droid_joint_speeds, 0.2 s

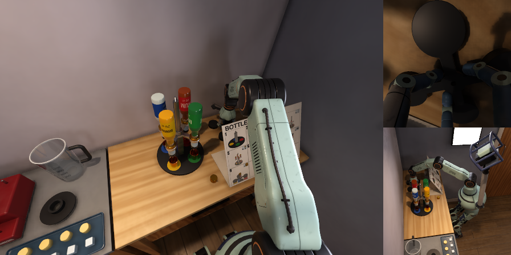R joints 24 55 66 4 52 59, 567 -259 22, 0 0 -100, 10 -99 0, 41, tips 0 -16 147, 31 18 146, -30 17 146. Torso joints 282. Base. Camera 45 179 712, 63 -26 -73, -39 -92 0

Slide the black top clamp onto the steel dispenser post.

[0.00, 0.00, 0.00, 0.00, 0.00, 0.00, 0.72, 0.000, 0.008, 0.000, 0.000, 0.000, 0.000, 0.000, 0.000, 0.000, 0.000, 0.000, 0.000, 0.00]
